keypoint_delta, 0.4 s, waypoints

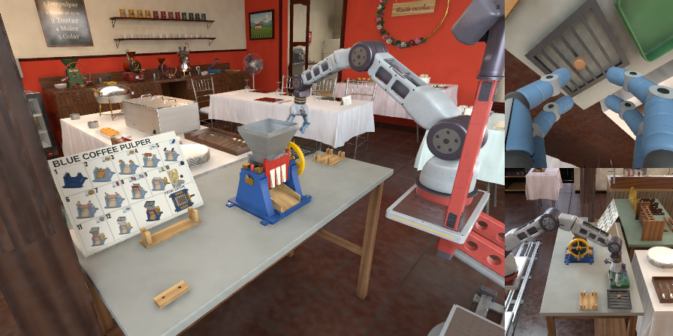R 220 415 1518, -7 99 15, -99 -4 -14, 38, tips 18 -27 147, 18 27 146, -18 27 147, -18 -27 147. Base. Camera 550, -1 38 92, 100 3 0

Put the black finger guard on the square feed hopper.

R503562532511499501504504491t500500500i500500500m500500500r500500500 B500500500
